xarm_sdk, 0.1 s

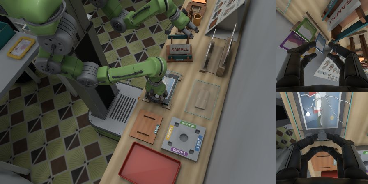R 390 -106 48, -1 -5 -100, 100 -5 0, 18, tips 19 -17 146, 18 18 146, -18 6 141, -18 -5 141. L 454 246 191, 50 29 -82, -75 61 -24, 32, tips 18 24 147, 18 -24 147, -18 -24 147, -18 24 147. Base. Camera 596 -561 986, -28 42 -86, 92 39 -11
right.set_servo_cartesian([390.0, -106.5, 48.5, -179.8, 3.2, 87.4])
right.set_gripper_position(124)
right.move_thumb(18.5, -16.5, 145.8)
right.move_index(18.4, 17.9, 146.0)
right.move_middle(-18.4, 5.6, 141.3)
right.move_ring(-18.4, -5.0, 141.4)
left.set_servo_cartesian([453.6, 245.7, 191.0, -163.6, 31.4, -120.4])
left.set_gripper_position(213)
left.move_thumb(18.4, 24.0, 146.8)
left.move_index(18.4, -23.5, 146.5)
left.move_middle(-18.4, -23.6, 146.5)
left.move_ring(-18.4, 23.8, 146.5)
base.move(0.0, 0.0, 0.0)

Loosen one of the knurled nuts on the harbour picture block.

right.set_servo_cartesian([397.1, -105.3, 49.9, -179.7, 3.1, 110.9])
right.set_gripper_position(30)
right.move_thumb(18.5, -11.5, 143.8)
right.move_index(18.4, 7.9, 142.0)
right.move_middle(-18.4, 7.6, 142.3)
right.move_ring(-18.4, -6.9, 142.4)
left.set_servo_cartesian([453.5, 245.9, 191.0, -163.5, 31.4, -120.4])
left.set_gripper_position(212)
left.move_index(18.4, -23.9, 146.6)
left.move_middle(-18.4, -23.9, 146.6)
left.move_ring(-18.4, 24.1, 146.6)
